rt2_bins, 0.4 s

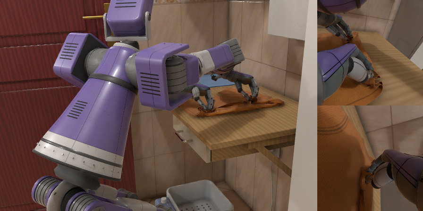R 634 -230 808, -35 -55 -76, 72 -68 16, 0, tips 17 44 122, 22 59 125, 5 58 125, -12 53 122. L 418 -135 813, -41 -57 -71, -78 62 -5, 0, tips 13 -44 122, 19 -57 126, 4 -57 125, -12 -51 121. Base. Camera -684 -755 1268, 74 58 -33, 61 -79 -5

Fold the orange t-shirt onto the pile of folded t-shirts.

0 127 127 133 118 136 128 255 128 128 128 128 128 128 128 128 128 128 128 128 127 128 132 111 140 127 255 128 128 128 128 128 128 128 128 128 128 128 128 128 128 128
